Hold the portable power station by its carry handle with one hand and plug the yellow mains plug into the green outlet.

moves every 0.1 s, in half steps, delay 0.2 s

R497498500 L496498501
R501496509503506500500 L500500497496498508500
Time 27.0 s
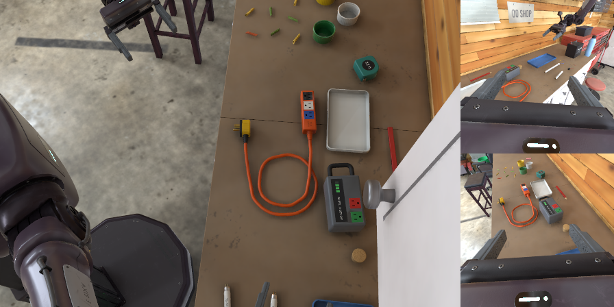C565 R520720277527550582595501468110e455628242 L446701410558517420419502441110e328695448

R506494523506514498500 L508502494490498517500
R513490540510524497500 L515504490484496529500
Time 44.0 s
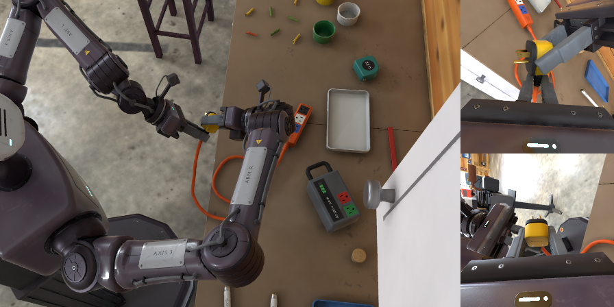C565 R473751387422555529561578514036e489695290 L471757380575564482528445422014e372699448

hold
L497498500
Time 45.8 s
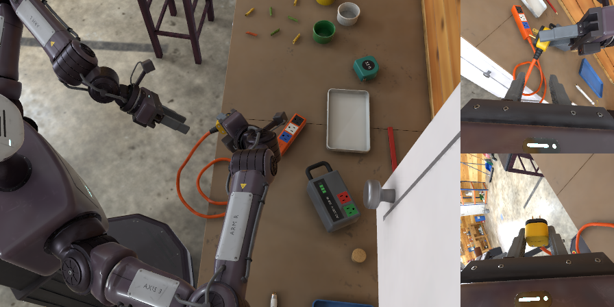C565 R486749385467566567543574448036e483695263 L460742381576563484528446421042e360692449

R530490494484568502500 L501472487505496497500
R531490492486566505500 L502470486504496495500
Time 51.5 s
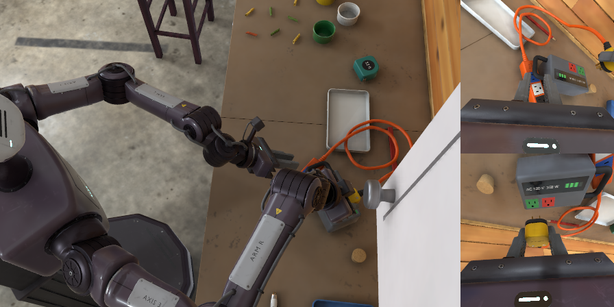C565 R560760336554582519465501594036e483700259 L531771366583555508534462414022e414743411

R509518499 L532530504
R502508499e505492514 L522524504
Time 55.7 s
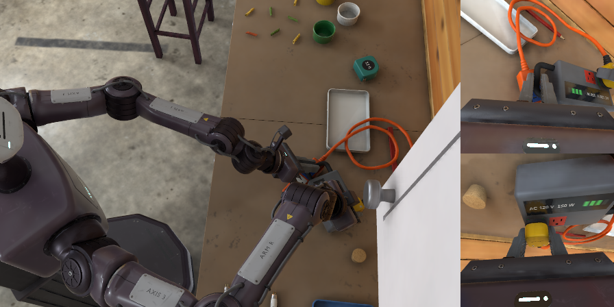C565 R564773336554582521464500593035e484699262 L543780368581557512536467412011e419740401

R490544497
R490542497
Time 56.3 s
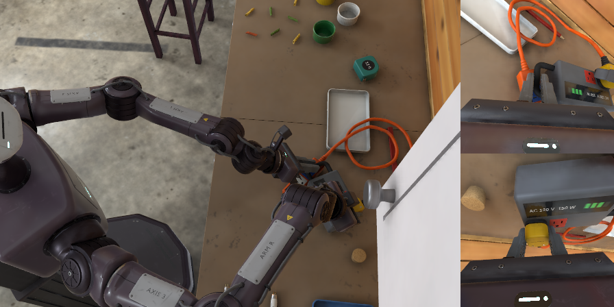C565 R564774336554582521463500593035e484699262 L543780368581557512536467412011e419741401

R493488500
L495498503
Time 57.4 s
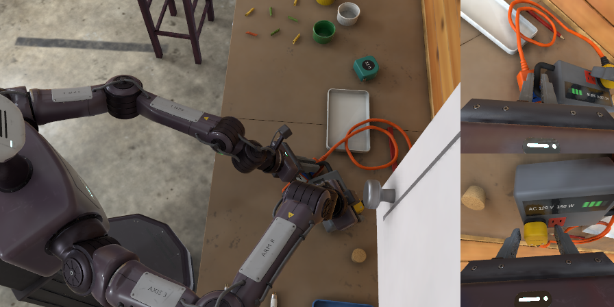C565 R564774336552583521463500593058e484699263 L543781368581557511535467412024e419740402

hold
R497498500 L496498498
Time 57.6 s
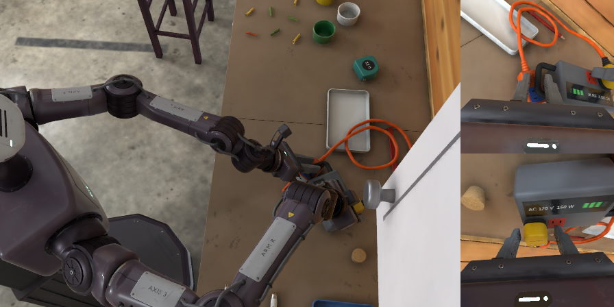C565 R564774336552583521463500593058e484699262 L543781368581557511535467412024e419741402

hold
R496494501 L496496501
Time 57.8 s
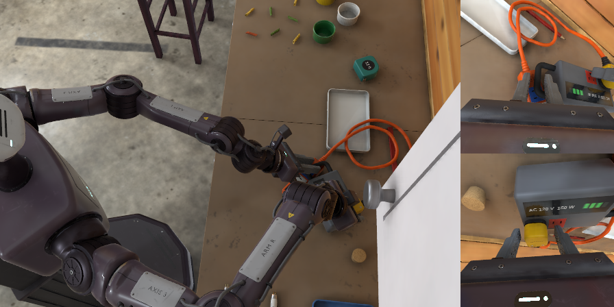C565 R564774336552583521463500593058e484699262 L543781368581557511535468412024e419741402

R487482495 L490490500
R474464491 L482482498
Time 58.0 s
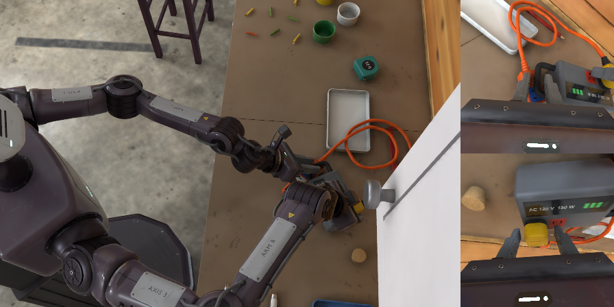C565 R564774336552583521463500593058e484699262 L543780368581557511535468412024e419741402

R461448486 L472470495
R451438483500500497500 L464460494498502501535
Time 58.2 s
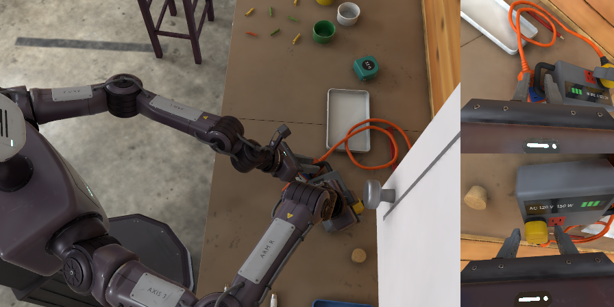C565 R561770335552583521463500593058e483698260 L541779368581557511535468412024e418741404

R442438480501500492500 L455450495499500508500
R436442479503500488500 L447442494499500513500
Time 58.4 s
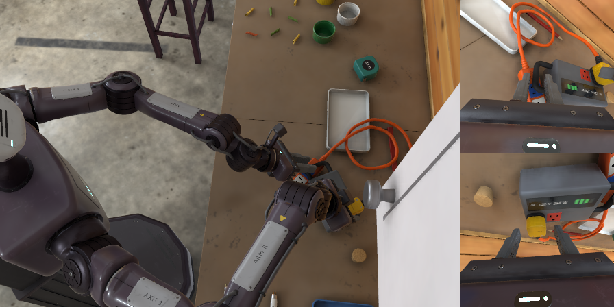C565 R556764333553582521463500593058e480698255 L538775367581557511535467412024e417740407

R442450480503500488500 L445440492499500513500
R450460482502502489500 L449444494498500514500
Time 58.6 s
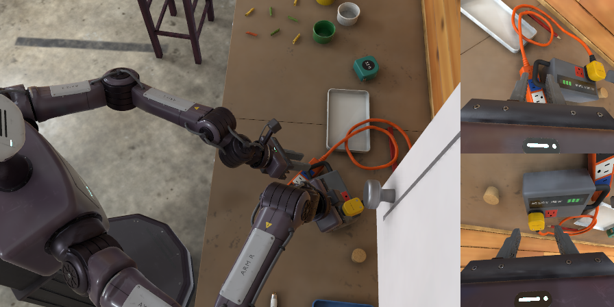C565 R550757331557579523463500593058e477701249 L532768366578561510536469412044e417740408

R462470488501502492500 L458454496498500514500
R471480494501500494500 L465462496499500513500
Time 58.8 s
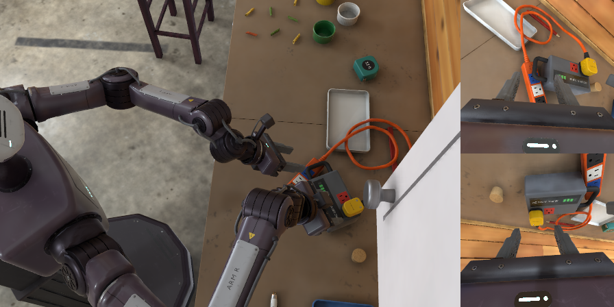C565 R544753329560576523463501593058e475704245 L527762366576565510537470412059e417740407

R483488497 L470472497500500510500
L478480496499500506500
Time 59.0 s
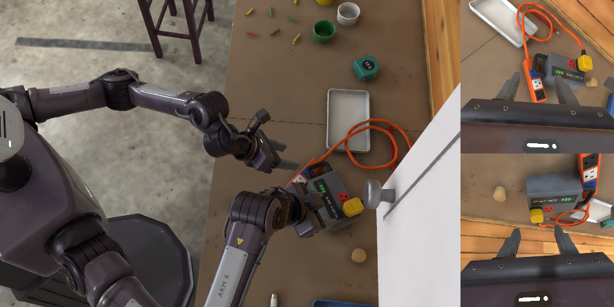C565 R541750328562575524463501593058e473706243 L523758365573568510539471412059e418739405

R497498500502500499500 L487488499
hold
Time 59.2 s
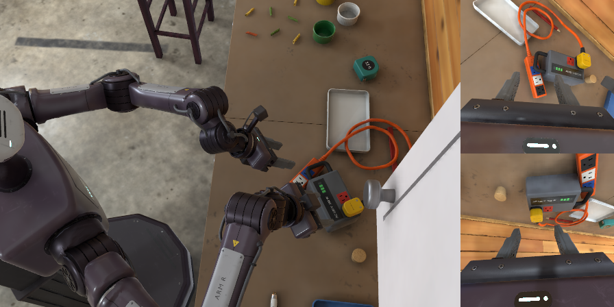C565 R541750328562575524463501593058e473706243 L521756365571570509539472412059e418738404

hold
hold
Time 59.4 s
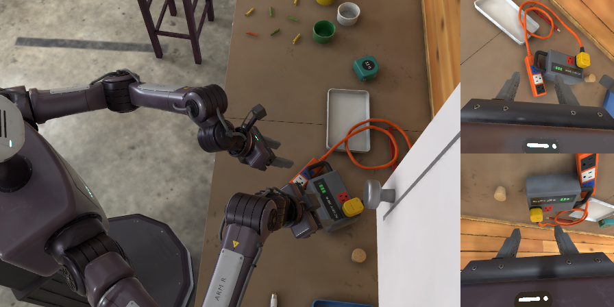C565 R541750328562574524463501593058e473707242 L521755365571570509539472413059e419738404

hold
hold
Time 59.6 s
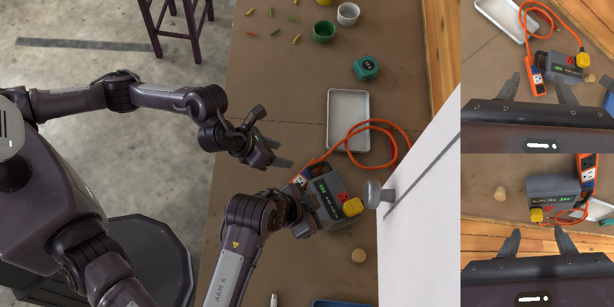C565 R541750328562574524463501593058e473707242 L521755365571570509539472412059e419738404

hold
hold
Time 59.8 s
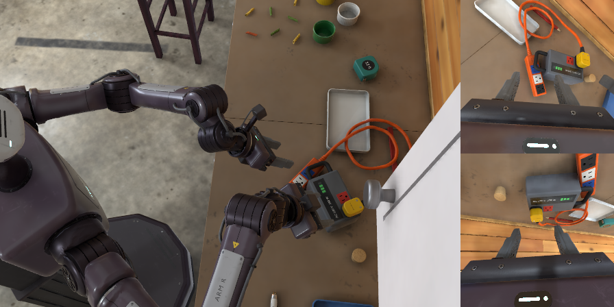C565 R541750328562574524463501593058e473707242 L521755365571570509539472412059e419738404

hold
hold
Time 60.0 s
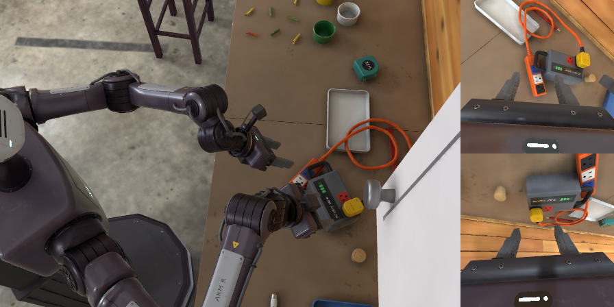C565 R541750328562574524463501593058e473707242 L521755365571570509539472412059e419738404

hold
hold
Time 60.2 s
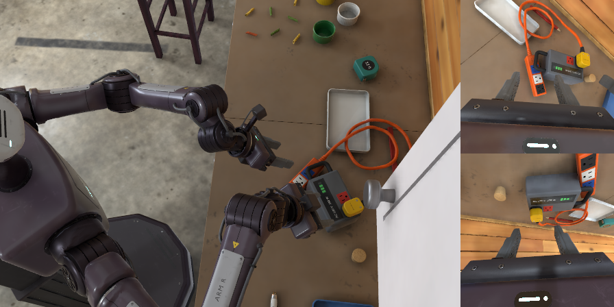C565 R541750328562574524463501593058e473707242 L521755365571570509539472412059e419738404

done
